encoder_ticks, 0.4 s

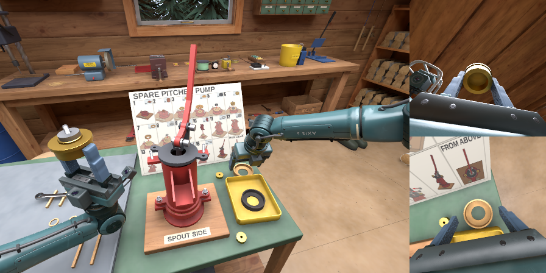R joints 97 43 -119 89 -100 53 53, 573 -257 44, 34 -1 -94, -2 -100 0, 92. L joints 51 36 -83 94 58 103 149, 418 155 303, 0 0 100, 48 88 0, 58. Torso joints 412. Base. Head -11 34. Camera 116 -17 508, 81 -16 -57, -20 -98 0
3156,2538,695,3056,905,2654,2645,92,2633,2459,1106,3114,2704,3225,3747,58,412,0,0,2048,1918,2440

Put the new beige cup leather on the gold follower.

3138,2521,665,3040,893,2613,2662,88,2634,2461,1107,3118,2705,3222,3745,48,411,0,0,2048,1919,2439
